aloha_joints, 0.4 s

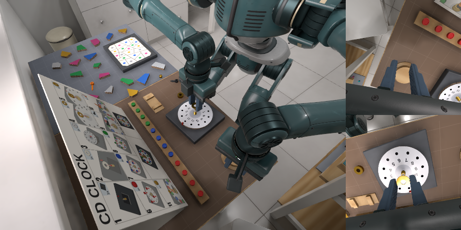R joints 101 2 -98 86 -79 83 -87, 412 73 846, 0 0 -100, 17 99 0, 25. L joints 94 51 -90 89 -86 93 -140, 507 286 853, -1 -3 -100, 4 -100 3, 25. Torso joints 255. Base. Camera 719 321 1332, -38 -45 -81, -71 70 -6
[1.634, 0.895, -1.566, 1.552, -1.506, 1.615, -2.439, 0.22, 1.763, 0.036, -1.716, 1.509, -1.370, 1.448, -1.525, 0.23, 0.255, 0.000, 0.000, 0.000]

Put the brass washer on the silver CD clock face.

[1.647, 0.887, -1.571, 1.545, -1.530, 1.629, -2.472, 0.22, 1.763, 0.036, -1.716, 1.509, -1.370, 1.448, -1.525, 0.18, 0.255, 0.000, 0.000, 0.000]
